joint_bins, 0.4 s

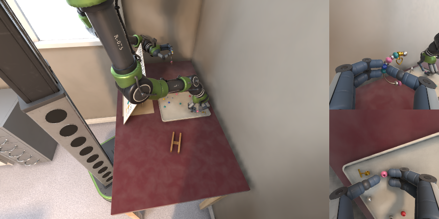R joints -1 3 67 -40 -45 -114, 512 -267 4, 3 -2 -100, -74 67 -4, 14, tips 0 -16 129, 12 16 131, -12 15 131. L joints 11 16 48 80 -99 -38, 587 80 210, 60 -80 5, -78 -60 -20, 5, tips 0 12 128, 12 -10 130, -12 -10 131. Torso joints 783. Base. Camera -34 -595 732, 41 49 -77, 78 -62 2

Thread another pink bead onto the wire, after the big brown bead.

128 128 128 128 128 128 3 128 130 129 128 125 128 128 124 128 128 128 128 128 128 128 0 128 128 128 128 128 128 128 128 127 128 128 128 128
